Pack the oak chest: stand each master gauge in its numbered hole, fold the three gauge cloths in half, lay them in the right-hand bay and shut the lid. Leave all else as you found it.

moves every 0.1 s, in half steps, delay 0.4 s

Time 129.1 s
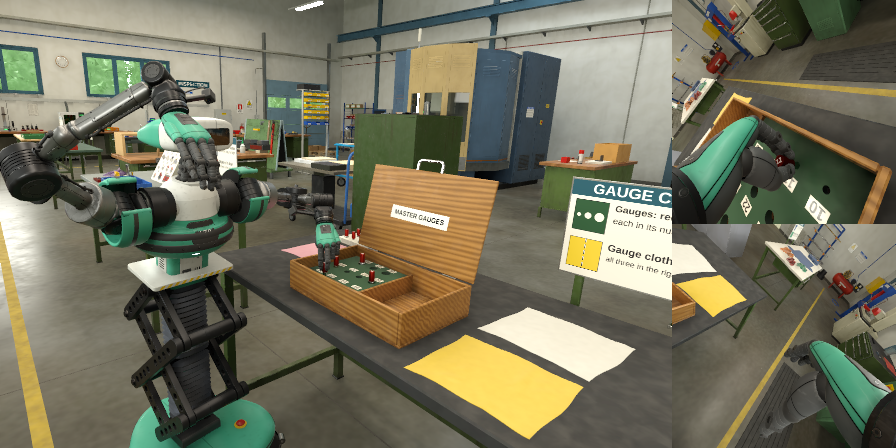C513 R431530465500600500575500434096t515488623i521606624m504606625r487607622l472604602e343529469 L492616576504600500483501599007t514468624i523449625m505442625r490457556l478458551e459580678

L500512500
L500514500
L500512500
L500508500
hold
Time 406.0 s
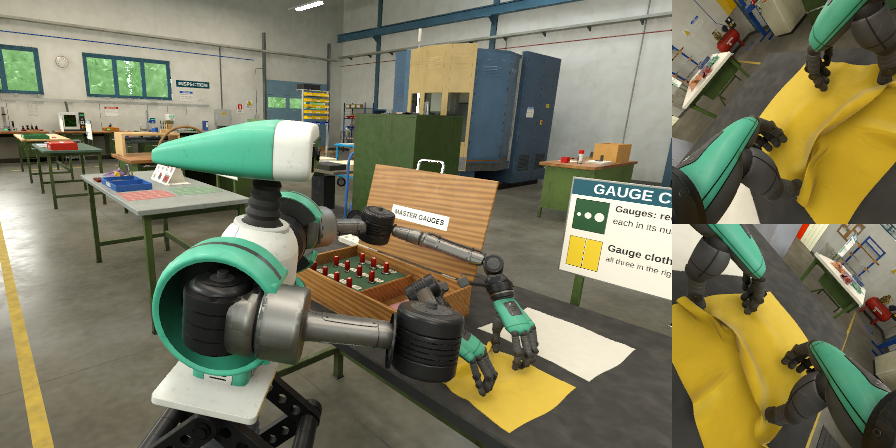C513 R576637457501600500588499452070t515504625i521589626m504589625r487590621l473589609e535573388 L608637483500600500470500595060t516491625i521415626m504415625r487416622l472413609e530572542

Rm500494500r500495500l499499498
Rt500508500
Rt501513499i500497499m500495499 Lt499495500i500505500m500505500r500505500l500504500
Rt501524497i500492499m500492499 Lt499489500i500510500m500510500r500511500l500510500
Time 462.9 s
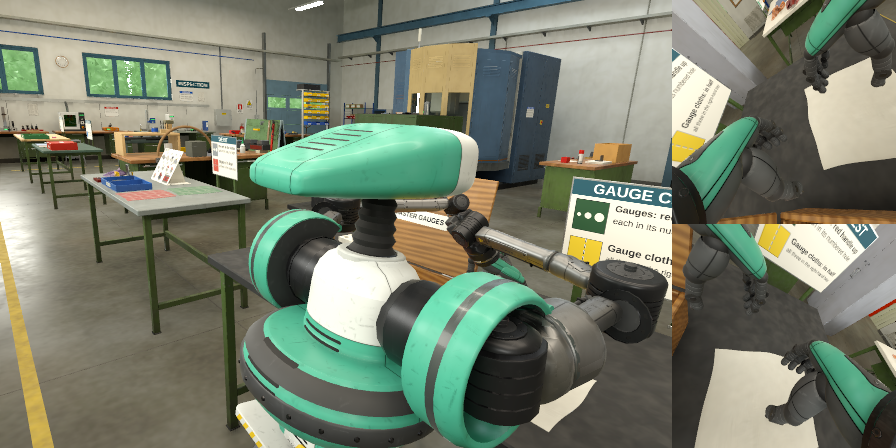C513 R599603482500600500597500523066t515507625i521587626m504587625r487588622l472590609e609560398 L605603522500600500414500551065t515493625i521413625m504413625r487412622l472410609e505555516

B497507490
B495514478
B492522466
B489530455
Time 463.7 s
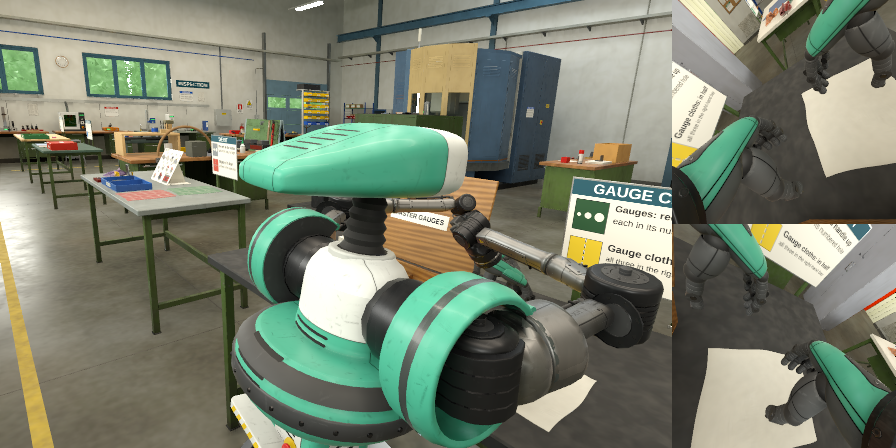C513 R600603479500600500599500516066t515507625i521587626m504587625r487588622l472590609e605560396 L609603518500600500418500557065t515493625i521413625m504413625r487412622l472410609e508555519

B484551423
B483552422
B483551424
B484549428
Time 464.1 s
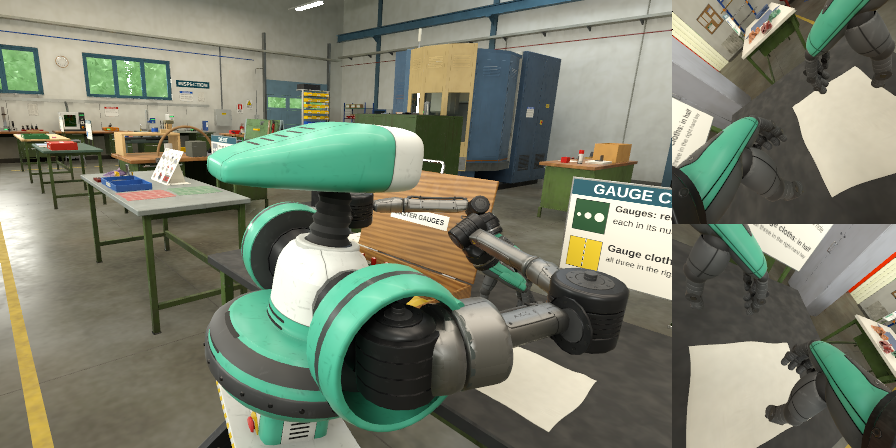C513 R598603472500600500600500499066t515507625i521587626m504587625r487588622l472590609e589560389 L614603509500600500429500570065t515493625i521413625m504413625r487412622l472410609e514555527

B485545433
B486541439
L502502499 B488534448
B490528458
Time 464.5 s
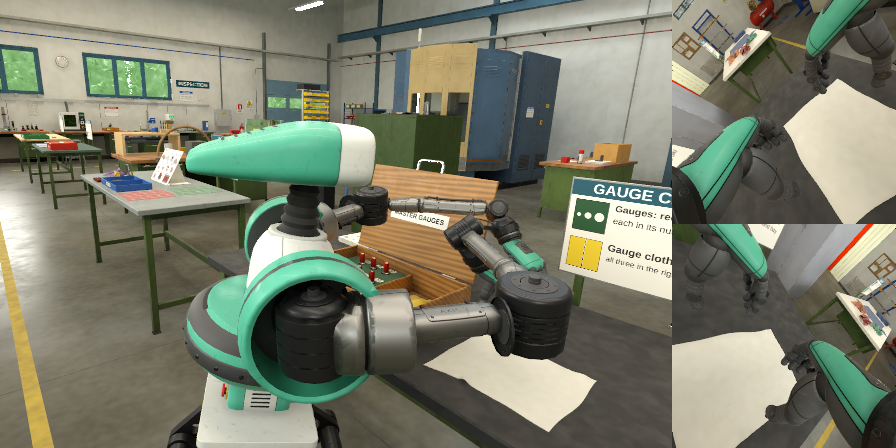C513 R595603463500600500597500477066t515507625i521587626m504587625r487588622l472590609e568560384 L618603496500600499446500584065t515493625i521413625m504413625r487412622l472410609e525555535

R500500497 B492520469
B495513480
hold
hold
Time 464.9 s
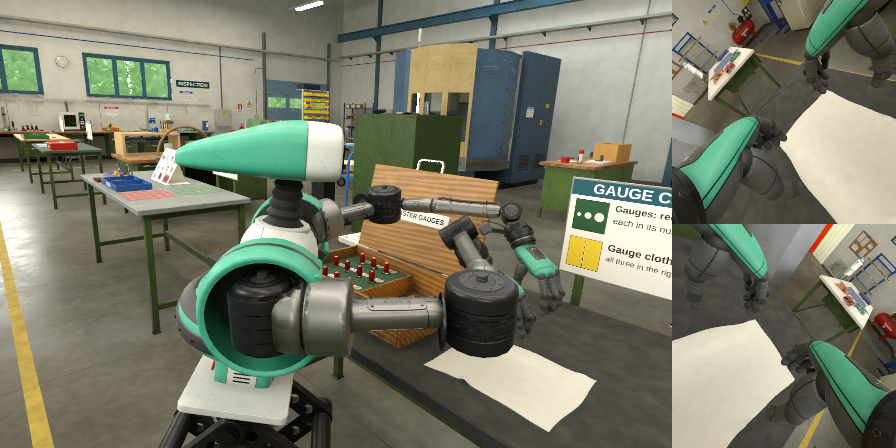C513 R591603458500600500592500461066t515507625i521587626m504587625r487588622l472590609e551560384 L620603486500600499460501592065t515493625i521413625m504413625r487412622l472410609e535555540

hold
hold
hold
hold
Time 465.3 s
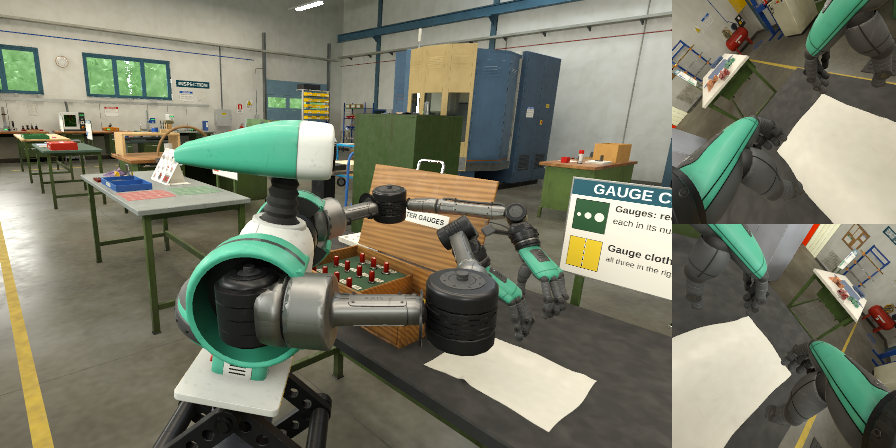C513 R590603456500600500590500457066t515507625i521587626m504587625r487588622l472590609e545560384 L620603483500600499465501594065t515493625i521413625m504413625r487412622l472410609e539556541

hold
hold
hold
hold
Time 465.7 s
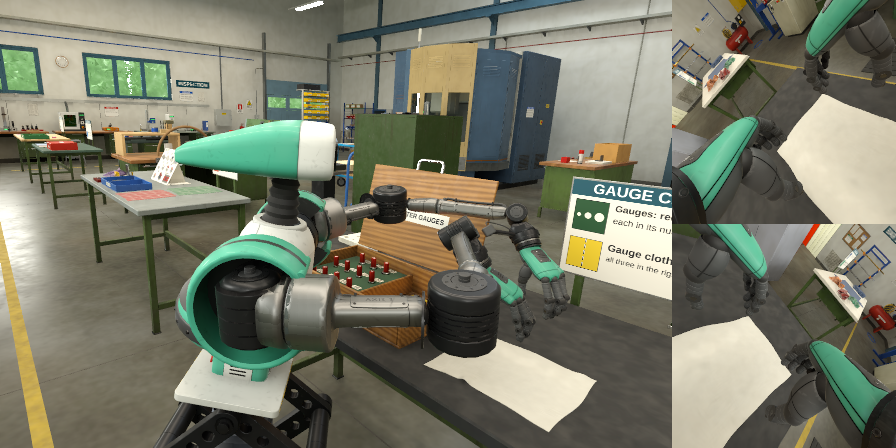C513 R591603456500600500590500457066t515507625i521587626m504587625r487588622l472590609e545560384 L620603483500600499465500594065t515493625i521413625m504413625r487412622l472410609e539556541

hold
R500510500 L500510500
R503524500 L501526502
R506548501500502500500 L505548504500502500500
R507566502499502498500 L508566507500504500500
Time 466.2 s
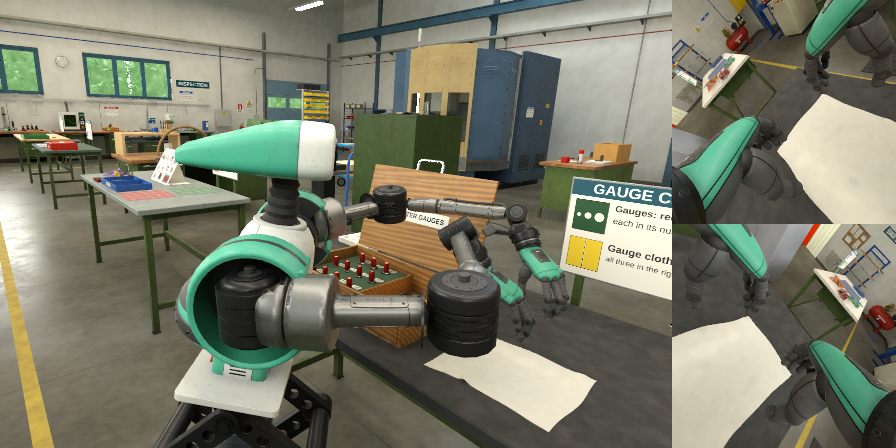C513 R590603456500600500590500457066t515507625i521587626m504587625r487588622l472590609e545560384 L620603483500600499465500594065t515493625i521413625m504413625r487412622l472410609e539556541

R508578504499502498500 L509580505
R508580504 L509582505502504499500e509532488
R507574502499502498500 L506576505e510528487
R504566502 L505566504
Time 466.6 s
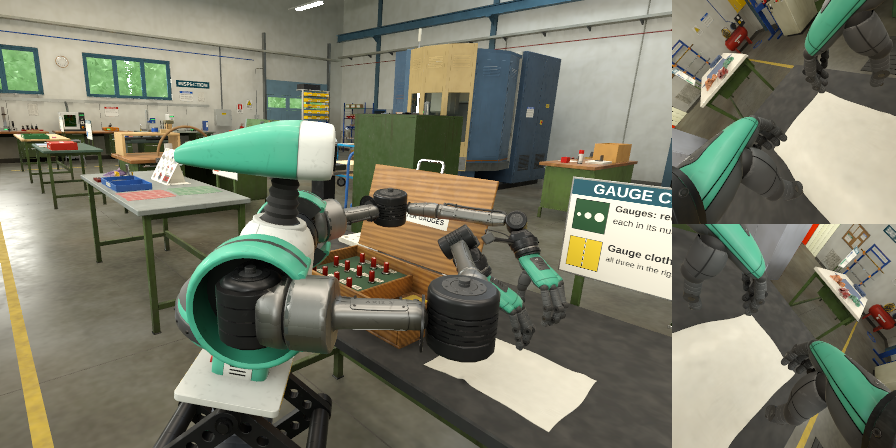C513 R591610456500600500590500456066t515507625i521587626m504587625r487588622l472590609e545562385 L621610483500600499466500594065t515493625i521413625m504413625r487412622l472410609e539558541

R504548502502502499500 L502550503
R501534502 L501534502
R500524500 L500524500
R499522498 L499522498500502500500
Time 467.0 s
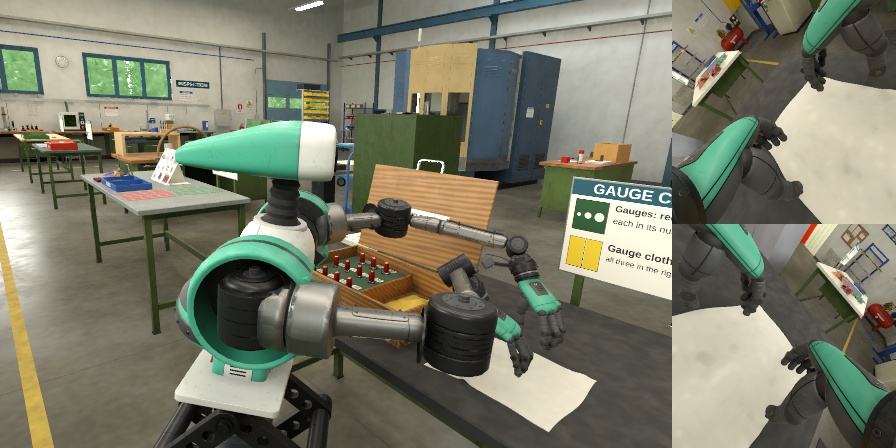C513 R593626456501600499589499455066t515507625i521587626m504587625r487588622l472590609e545569387 L622626484500600500468500595065t515493625i521413625m504413625r487412622l472410609e541565539

R499516498 L500516500
R500510500 L500510500
R500504500
hold
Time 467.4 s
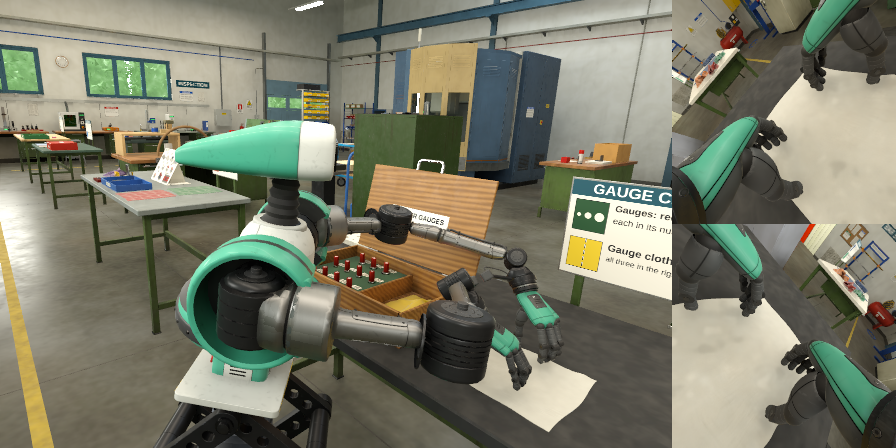C513 R593633457501600500589499455066t515507625i521587626m504587625r487588622l472590609e545573388 L623634485500600500468500595065t515493625i521413625m504413625r487412622l472410609e541569538

hold
hold
hold
hold
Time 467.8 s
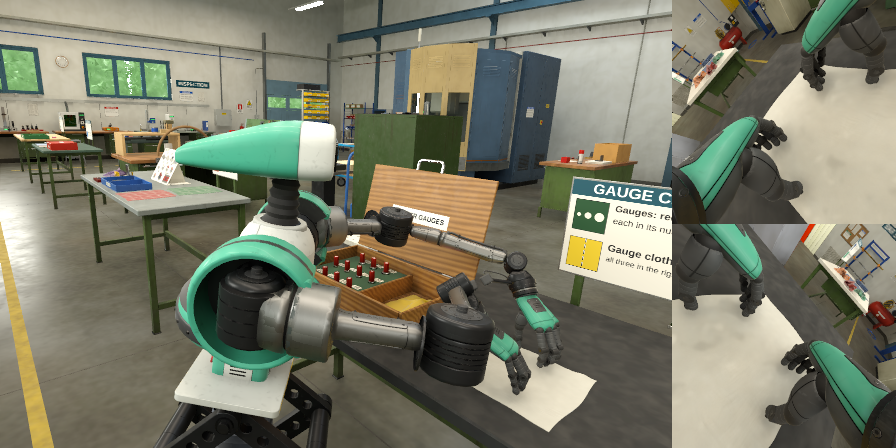C513 R593635457501600500589499455066t515507625i521587626m504587625r487588622l472590609e545574388 L623636485500600500469500595065t515493625i521413625m504413625r487412622l472410609e542570537

R502498499 L500498500
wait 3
R500506500 L500504500
R498510501 L500510500
R498512501 L500514500
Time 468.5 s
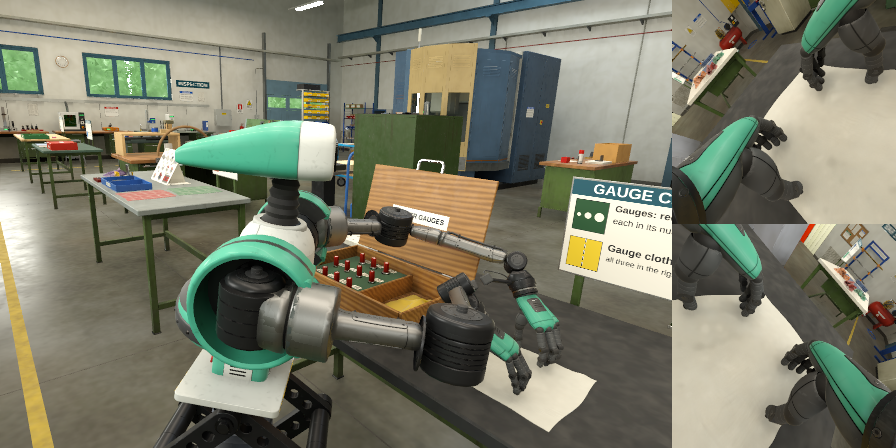C513 R593635456501600500589499455066t515507625i521587626m504587625r487588622l472590609e545574388 L623635485500600500469500595065t515493625i521413625m504413625r487412622l472410609e542570537

R500510500 L500510500
R499508498 L500506500
R499508498 L500508500t500500499
L500508500
hold
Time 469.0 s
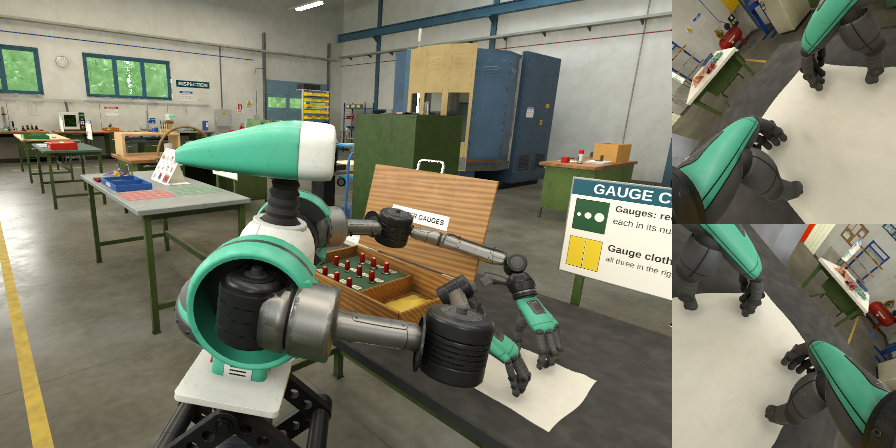C513 R593637457501600500589499455066t515507625i521587626m504587625r487588622l472590609e545575388 L623637485500600500469500595065t515493625i521413625m504413625r487412622l472410609e542571537

Li500499500m499499501
hold
Rt500499500m499500500
R500510500 L500510500m500498501
Lt500499501
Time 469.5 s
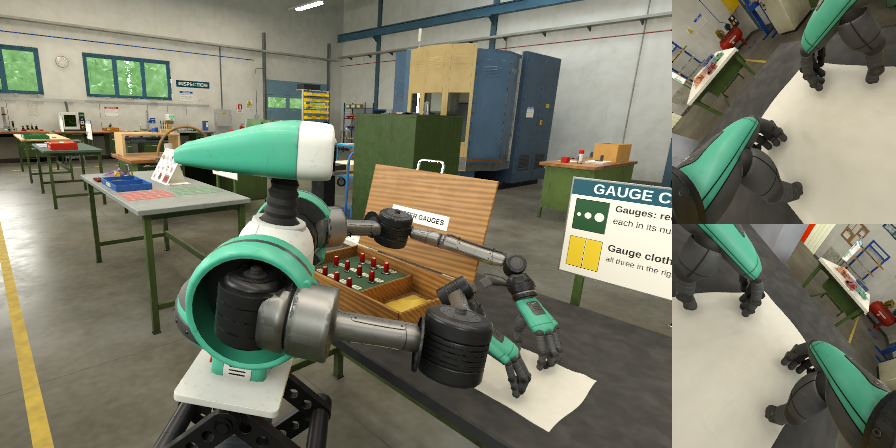C513 R593637456501600500589499455066t515507625i521587626m504587625r487588622l472590609e545575388 L623637484501600500469501595066t515494624i521413625m504413625r487412622l472410609e542572536

hold
Lt500498501
Lm500497500
Rm500500501
Rt500502500i500498500m500497501r500497500l500498500 Lt500498500i500503500m500502500r500502500l500502500
Rt500508500i500492500m500492500r500492500l500493500 L500512500t500493500i500508500m500509500r500508500l500508500
Rt500512500i500489500m500488500r500488500l500489500 Lt500490500i500512500m500512500r500512500l500512500
Ri500490500m500499500r500494500l500491500 L500512503t500498500i500507500m500508500r500507500l500506500
R499512498t501512500i500497500m500497500r500498500l500498500 Lt501489500m500502500
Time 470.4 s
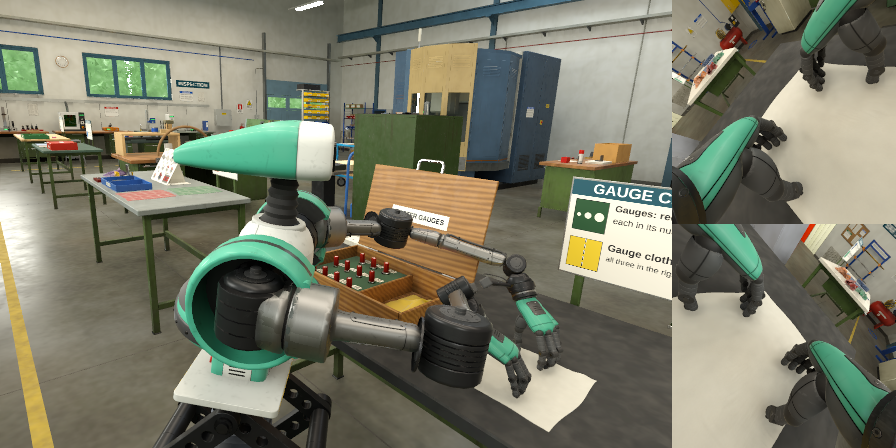C513 R594637457501600500589499455066t515506624i521587626m504587625r487588622l472590609e545575388 L623637484501600500468500595066t515494625i521412625m504413625r487412622l472410609e542572536

Rt501523497i500493499m500494499r500499500l500500499 Lt502477498i500510499m500504499r500501500l500501500
Rt502532494i499489497m500489498r500498500 Lt503468495i499515498m500507499l500501500
Rt502531493i499488497m500488498r500496500l500498500 Lt503469494i499515497m500509498r500504500l500503500
Rt503525494i500489498m500488499r500493500l500494501 Lt503474493i500515497m500510499r500509500l500508500
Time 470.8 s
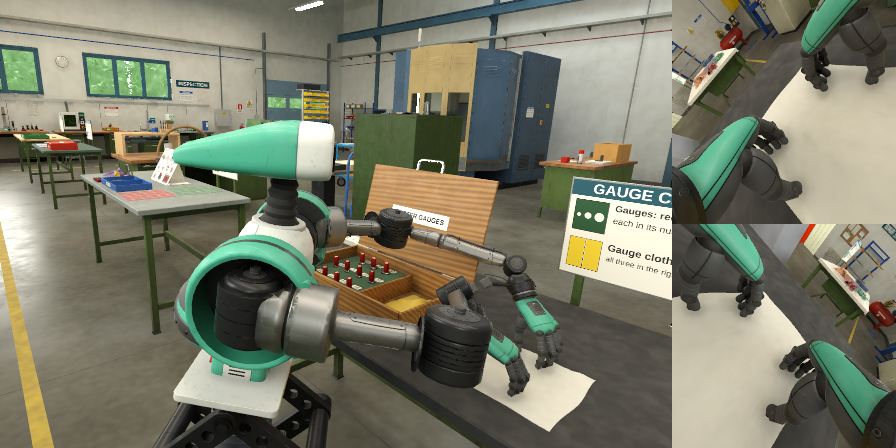C513 R593637457502600500589499455057t515509625i521577626m504584626r488578622l473579609e545575388 L623637484501600500469501595058t514493625i521420626m504420625r488422622l473421609e542572536

Rt501507499i500494500m500490500r500492500l500491501 Lt498514503i501496501m500499501r500501500l500501500
Rt499496503i500499501r500492500l500492500 Lt498521505i500493502
Rt499490504m500494501r500493500l500493500 Li500491502
Rt499490503i500502501r500494500l500495500 Lt499510501i500492501m500496501
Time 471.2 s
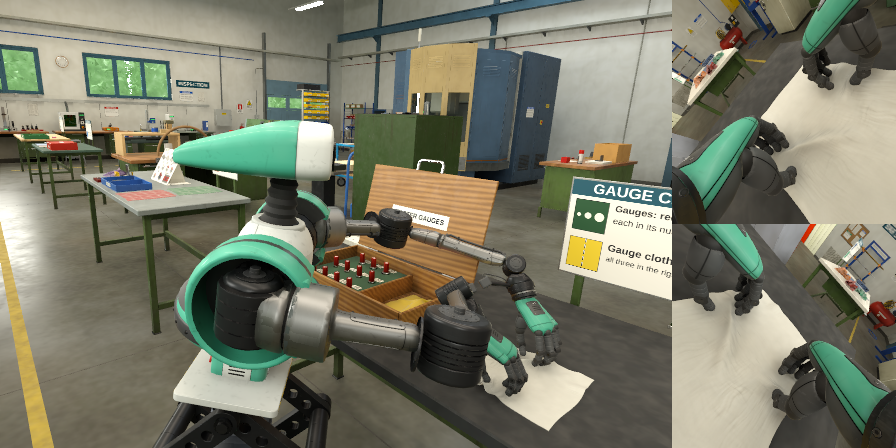C513 R593637457502600500589499455022t516535621i520566623m504578624r488576622l473578609e545575388 L623638484501600500469501595024t517466621i520429624m504426624r488424622l472422609e542572536

Rt499492502i501503501l500496500 Lt500508501i500492501
R503502500500500500500 L503502500500500500500t500508501
Lt500508501i500493501
Lt500507501i500495501
